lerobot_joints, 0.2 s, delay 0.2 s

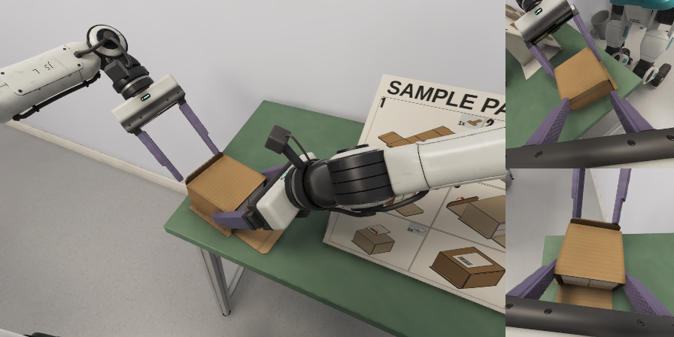R joints 111 16 -123 115 -129 23 62, 426 113 40, 28 65 -71, 92 -39 0, 114. L joints 77 54 -73 77 -56 92 -111, 468 221 73, -24 -64 -73, -74 61 -29, 80. Torso joints 257. Base. Head 14 46. Camera 148 19 427, 67 17 -72, 24 -97 0
{"right_j1.pos": 110.7, "right_j2.pos": 16.2, "right_j3.pos": -122.6, "right_j4.pos": 114.9, "right_j5.pos": -128.6, "right_j6.pos": 22.6, "right_j7.pos": 62.2, "right_grip.pos": 89, "left_j1.pos": 77.1, "left_j2.pos": 53.6, "left_j3.pos": -73.3, "left_j4.pos": 77.0, "left_j5.pos": -55.6, "left_j6.pos": 92.3, "left_j7.pos": -110.9, "left_grip.pos": 63, "t1.pos": 256.5, "forward.pos": 0.0, "left.pos": 0.0, "turn_left.pos": 0.0, "pan.pos": 13.9, "tilt.pos": 46.1}

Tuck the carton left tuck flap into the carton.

{"right_j1.pos": 110.6, "right_j2.pos": 16.2, "right_j3.pos": -122.6, "right_j4.pos": 114.8, "right_j5.pos": -128.8, "right_j6.pos": 22.7, "right_j7.pos": 62.3, "right_grip.pos": 82, "left_j1.pos": 78.2, "left_j2.pos": 54.7, "left_j3.pos": -74.0, "left_j4.pos": 84.2, "left_j5.pos": -60.1, "left_j6.pos": 88.7, "left_j7.pos": -106.9, "left_grip.pos": 63, "t1.pos": 256.4, "forward.pos": 0.0, "left.pos": 0.0, "turn_left.pos": 0.0, "pan.pos": 13.9, "tilt.pos": 46.1}
